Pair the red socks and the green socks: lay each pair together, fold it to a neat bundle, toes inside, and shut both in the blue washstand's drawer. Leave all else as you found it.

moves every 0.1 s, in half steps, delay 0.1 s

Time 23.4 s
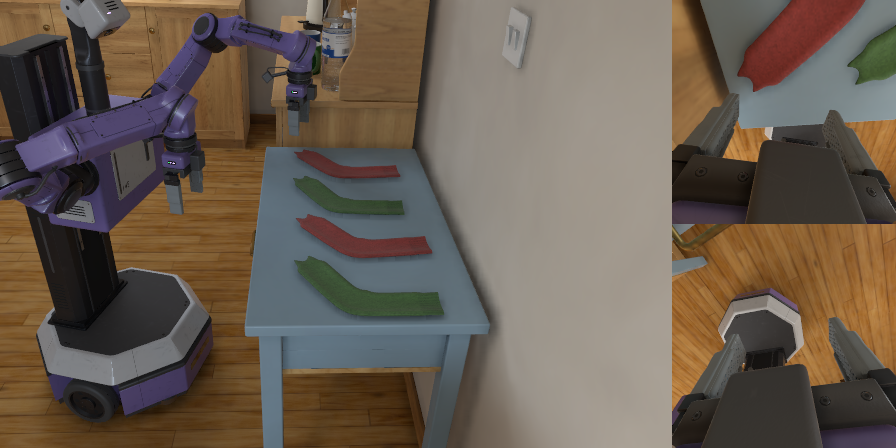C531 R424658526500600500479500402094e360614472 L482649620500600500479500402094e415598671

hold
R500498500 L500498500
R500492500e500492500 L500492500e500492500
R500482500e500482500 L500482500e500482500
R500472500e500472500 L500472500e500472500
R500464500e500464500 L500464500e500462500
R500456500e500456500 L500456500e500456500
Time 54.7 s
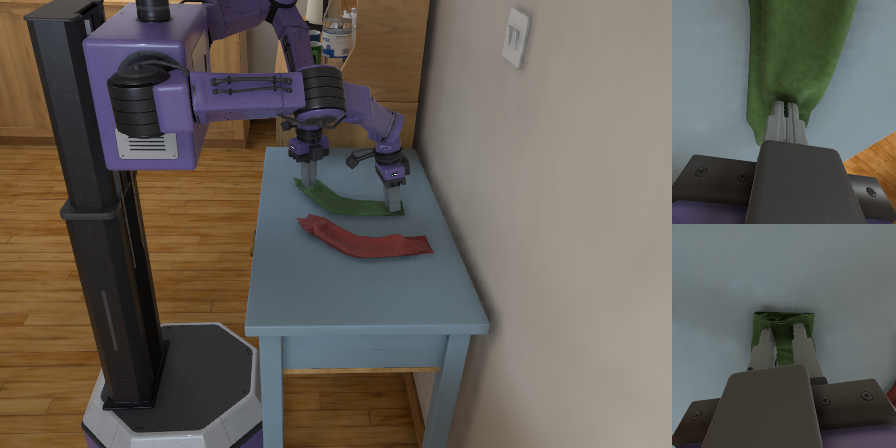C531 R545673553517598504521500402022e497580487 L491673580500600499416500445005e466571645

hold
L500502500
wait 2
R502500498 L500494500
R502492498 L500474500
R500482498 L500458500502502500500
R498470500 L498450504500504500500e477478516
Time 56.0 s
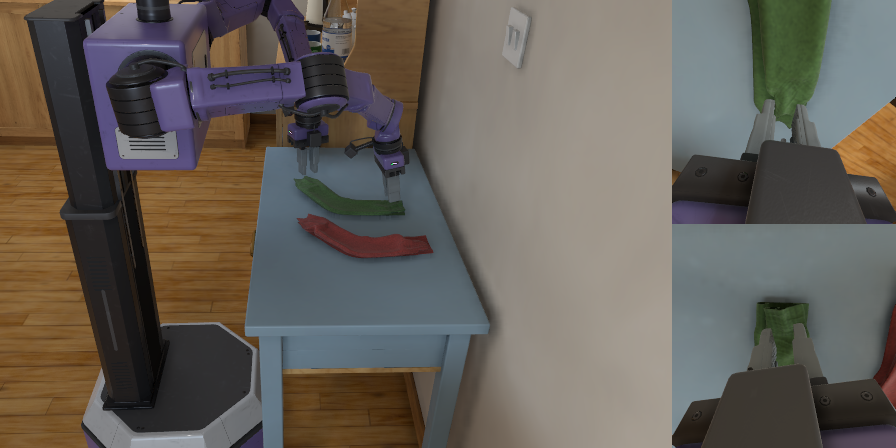C531 R542664552517599503522499403022e498572483 L490664581502600499408502460022e461567649

R444492478492482503500e502476470 L498498502500544496500
R438498476492480505500e502480476 L498498502500544496500
R436502476492482505500e501480480 L498498502500544496500
R436502476492482505500 L500498502498544496500
R438502476492482505500 L500500502498544496500
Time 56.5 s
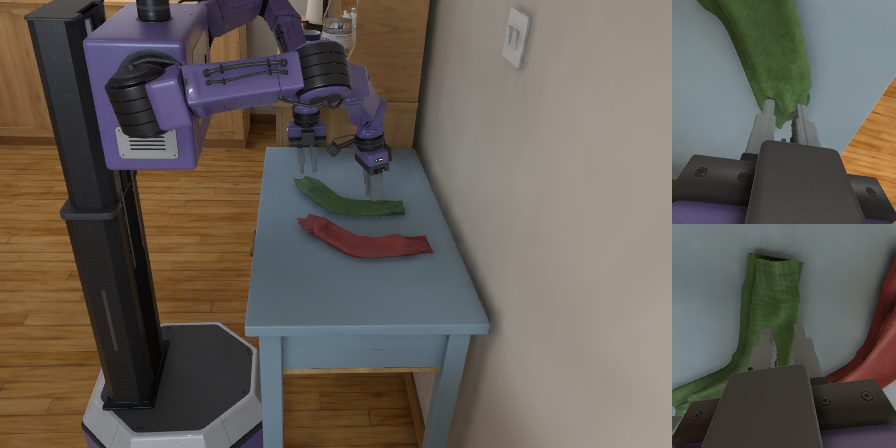C531 R529663547514599500536495407022e498566477 L490663582505600498400504494022e458568650

R438502476492482505500 L498500504500544496500
R438502476492482505500 L498500504500544496500e487510509
R436502476492482505500 L498500504500544494500
R436502476492482505500e497486490 L498500502500544496500
R436500476492482503500e497486490 L498500502500544496500
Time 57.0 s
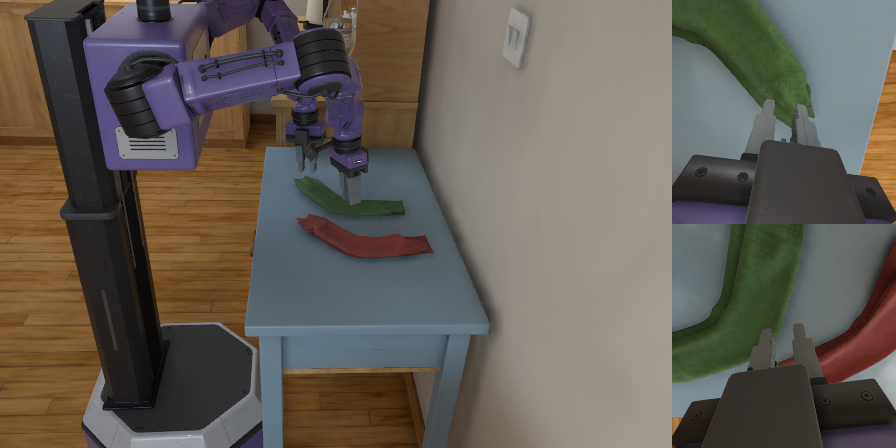C531 R515663541512599496549491413022e497561475 L490664582507600495405508529022e455570653

R438500476492482503500 L498500504500542496500
R440502474492482505500 L498500504498542496500
R442502476492484505500 L496500504498544496500
R444502480492484505500 L496500504498544496500
R453500483494486502500e498494502 L496500504500544494500
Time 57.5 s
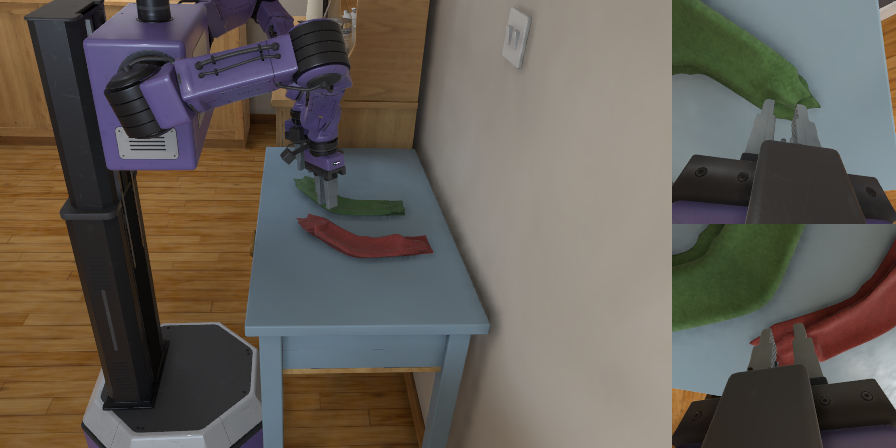C531 R501663536510599492561488422022e496557474 L489664583507599491420511560022e451571655

R465500486496490502500 L498500504500544494500e483512509
R477500492496494502500 L498500502500544496500
R486502495 L498500502500538496500
R494500498498498500500 L498500502500524498500
hold
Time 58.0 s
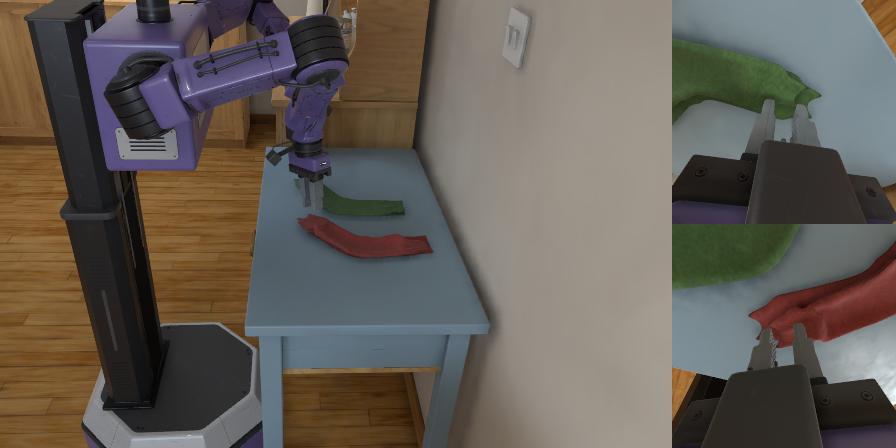C531 R494664534509599490566486426022e496557474 L489664584508599489444514582022e448572657

hold
R500500498
hold
R500506500500500500522 L500506500500498500522
R500524498500498500500 L502524500
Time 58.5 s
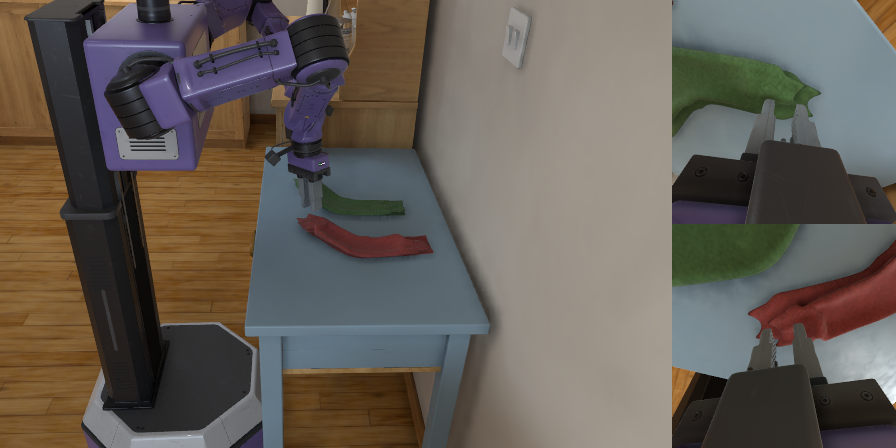C531 R494664533510599490566486426040e496557474 L489664584508599488446514583036e448572657

R500540498 L504540500
R502544498 L504544500
R502538498 L502538498
R500530498 L500530498
R498524498e506522500 L500522500
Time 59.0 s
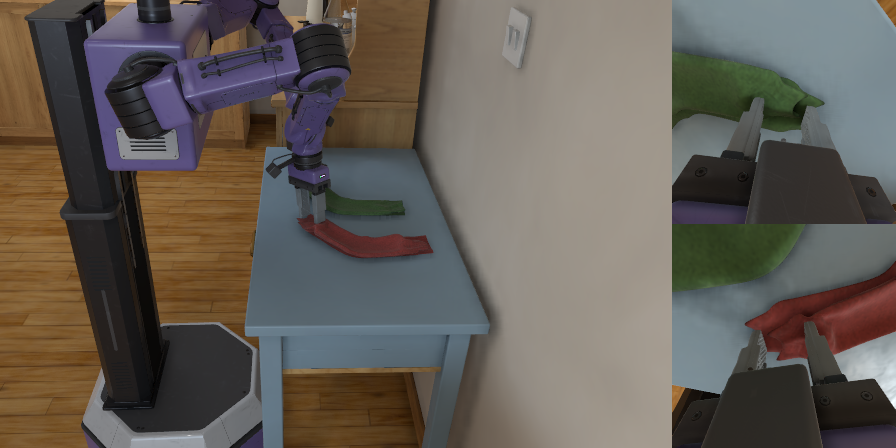C531 R495672533510599490567486427044e497562477 L489672584508599488446514583044e453574655

Re504514498 L500514500
L500510500
hold
hold
hold
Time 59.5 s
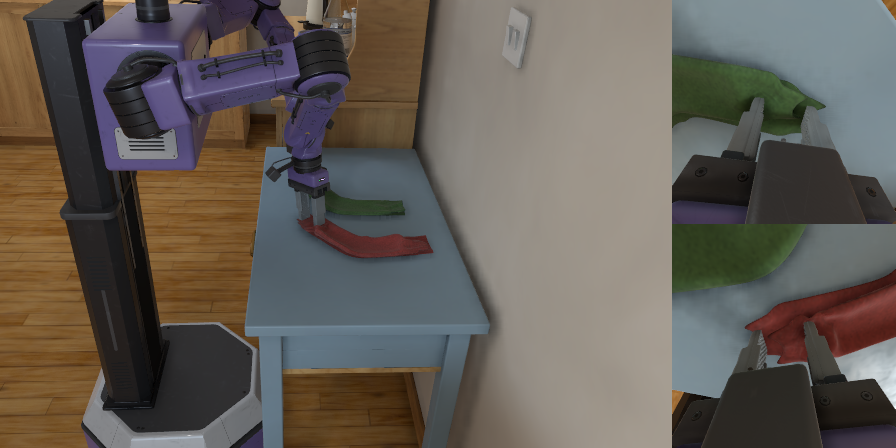C531 R494673533509599490567487427044e497563476 L489673584508599489446513583044e454574654

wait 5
R500510500498498500460 L500510500498500500460
R500512500498498500490 L500512500498500500490
R500512498498500500490 L500512500498500500490
R500512498500500500490 L500512502498498500490
R502510498498500498490 L502512502498498500490
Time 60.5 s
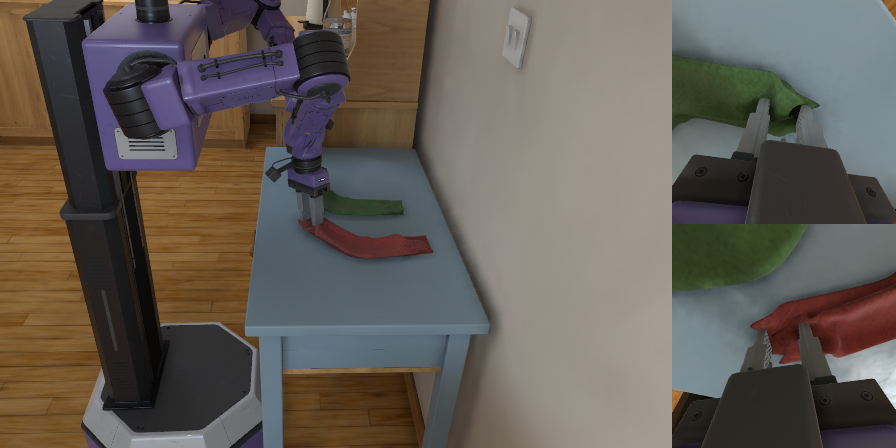C531 R494673533509599490567487427023e498564476 L489673584507599489446513583021e454575654

R504506498500500500490 L502506500500500500490
R506488496504498506490 L504488498506498506491e513494491
R509468491513496513494 L508468493515496511494e531478480
R515450485521494519494 L513450483523494516495
R520442475526494524500 L518442473529494520500
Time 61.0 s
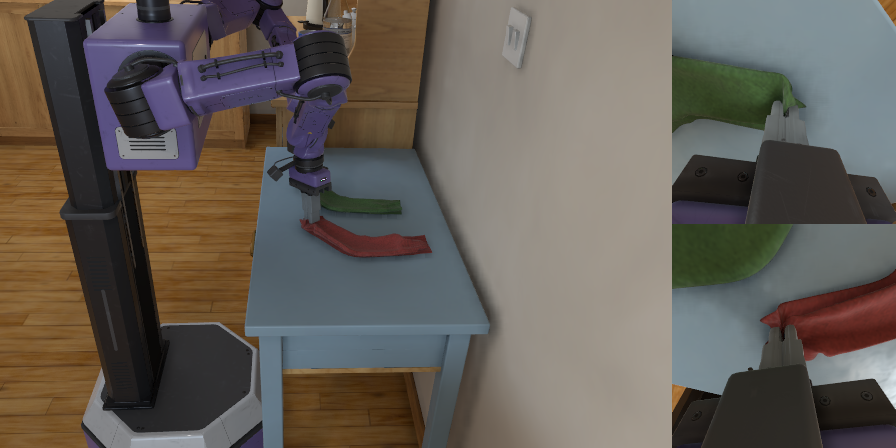C531 R495670533504600495569494428004e498563467 L490670584503600494444507582003e459572651

R532446464528492528500 L525446460532492522500
R541454457528492530500e481530375 L533454452534492524500
R547468451528492530500e476544383 L538466443532492524500
R550478446526492528500e473548402 L540476439532492524500
R552490448526492528500e477552427 L542488441532492526500
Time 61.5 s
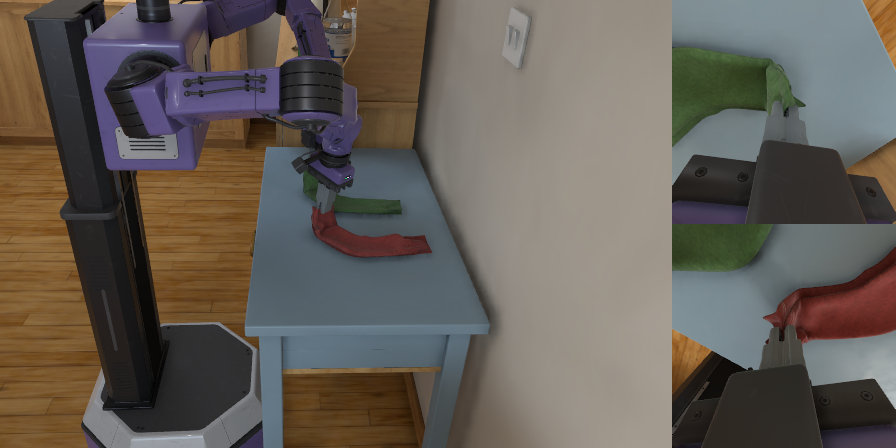C531 R503659524482597517571525434004e493569441 L497660574486597519441476577003e479561626

R555500454526490530500e482554451 L544498445532492526500
R553514458526490530500e492562474 L544512449530492526500
R549526462526490530500 L541524455530492526500
R542534469524492530500 L535534463530492526500
R532540476524492530500 L530540470528492526500
